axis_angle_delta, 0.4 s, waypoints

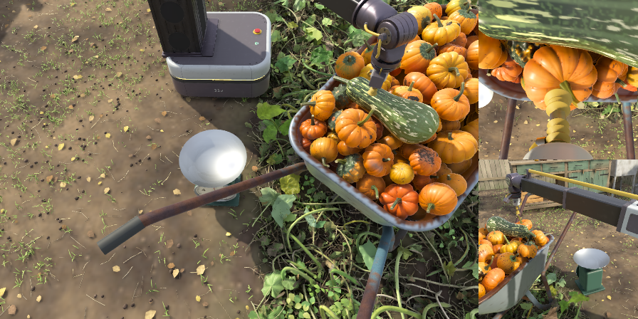R 549 -832 722, 3 -5 -100, 91 -41 4, 40. Camera 244 -1461 1393, -7 51 -86, 100 6 -4

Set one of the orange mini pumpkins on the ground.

position: -0.8 -1.2 -5.2; rotation: -0.24 0.53 0.81 24.9
